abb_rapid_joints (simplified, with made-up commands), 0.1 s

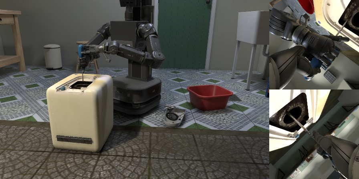R joints 54 13 -70 91 -17 -53 -23, 647 41 506, 94 -32 -6, 31 94 -16, 0, tips 53 82 65, 19 39 47, 4 37 67, -10 35 67, -25 46 70. L joints 43 40 -42 106 80 -29 -119, 607 67 577, 95 -32 1, 32 93 21, 25, tips 13 -21 104, 18 -60 106, 3 -57 105, -11 -55 102, -23 -51 91. Torso joints 228. Base. Camera 1471 1119 779, -76 -57 -31, -60 80 0
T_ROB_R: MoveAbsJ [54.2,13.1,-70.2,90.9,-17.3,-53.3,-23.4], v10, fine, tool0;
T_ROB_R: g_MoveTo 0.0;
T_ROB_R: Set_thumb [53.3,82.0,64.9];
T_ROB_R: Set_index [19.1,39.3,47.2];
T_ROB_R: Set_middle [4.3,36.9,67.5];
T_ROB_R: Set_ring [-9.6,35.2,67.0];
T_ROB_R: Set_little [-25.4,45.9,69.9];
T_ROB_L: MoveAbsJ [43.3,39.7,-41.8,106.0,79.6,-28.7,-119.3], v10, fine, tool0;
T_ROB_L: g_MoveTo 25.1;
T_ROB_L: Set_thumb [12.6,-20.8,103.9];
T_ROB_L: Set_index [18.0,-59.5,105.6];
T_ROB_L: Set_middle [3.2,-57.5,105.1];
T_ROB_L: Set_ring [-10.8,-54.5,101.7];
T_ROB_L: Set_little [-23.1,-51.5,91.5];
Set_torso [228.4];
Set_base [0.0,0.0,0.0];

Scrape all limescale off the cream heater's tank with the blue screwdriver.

T_ROB_R: MoveAbsJ [54.7,14.8,-69.8,89.7,-17.2,-50.2,-23.3], v80, fine, tool0;
T_ROB_R: Set_thumb [53.8,80.8,66.8];
T_ROB_R: Set_index [19.3,41.5,46.4];
T_ROB_R: Set_middle [4.2,36.8,63.5];
T_ROB_R: Set_ring [-9.6,34.4,63.2];
T_ROB_R: Set_little [-25.2,44.3,68.4];
T_ROB_L: MoveAbsJ [45.5,36.6,-43.2,101.9,78.4,-29.2,-120.2], v200, fine, tool0;
T_ROB_L: g_MoveTo 10.2;
T_ROB_L: Set_thumb [12.4,-60.7,83.0];
T_ROB_L: Set_index [16.3,-29.7,92.7];
T_ROB_L: Set_middle [3.6,-45.6,100.6];
T_ROB_L: Set_ring [-10.2,-51.4,100.5];
T_ROB_L: Set_little [-23.2,-51.4,91.5];
Set_base [-0.1,0.0,0.0];
